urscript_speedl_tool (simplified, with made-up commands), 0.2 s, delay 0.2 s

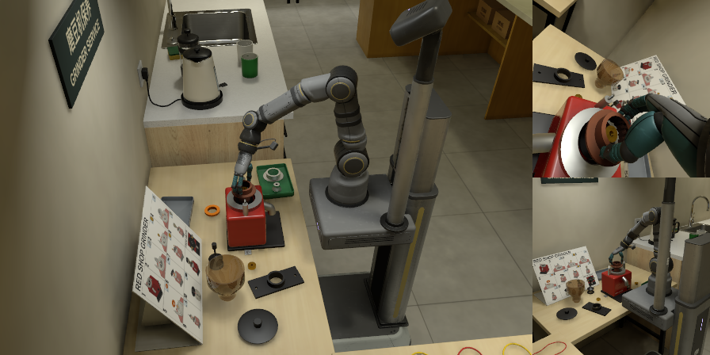R -89 1036 1263, 0 100 0, -49 0 -87, 50, tips 13 8 104, 20 70 105, 5 71 105. Base. Camera 1252, -1 62 78, 100 1 0

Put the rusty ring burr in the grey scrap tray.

speedl(in_tool([-0.148, 0.060, -0.011, 0.00, -0.01, 0.36]), a=5)
rq_move(144)
set_thumb([0.000, 0.000, 0.000])
set_index([0.000, 0.000, 0.000])
set_middle([0.000, 0.000, 0.000])
set_base([0.000, 0.000, 0.00])
